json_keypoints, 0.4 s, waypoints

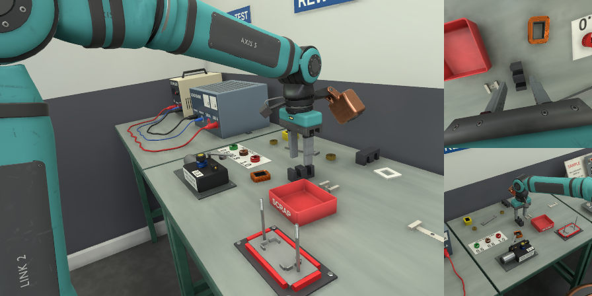R 696 -8 63, 0 0 -100, 33 94 0, 47. Camera 129 -408 357, 58 74 -34, 75 -65 -12
{"arm": {"points": [695.4, -7.8, 183.1, 684.9, -39.6, 63.0, 707.0, 24.0, 63.1]}}

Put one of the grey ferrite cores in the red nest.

{"arm": {"points": [696.2, -6.1, 151.8, 687.3, -32.7, 31.8, 705.8, 20.6, 31.9]}}
